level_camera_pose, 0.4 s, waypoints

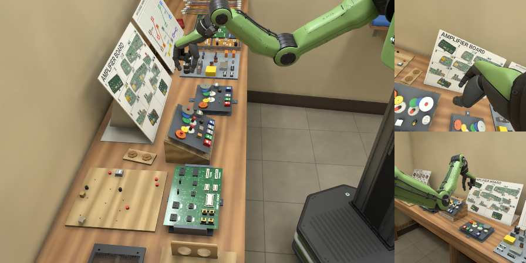R -54 657 1119, -5 99 -14, -94 0 35, 17, tips 15 25 125, 15 69 125, 6 44 74, -10 41 66. Base. Camera 894, -1 64 77, 100 2 0
R487664530495599486406500535017t500500500i500500500m500500500r500500500 B500500500

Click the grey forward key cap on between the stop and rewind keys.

R486664529495599487406500535017t500501500m500500499r500500499 B612511612
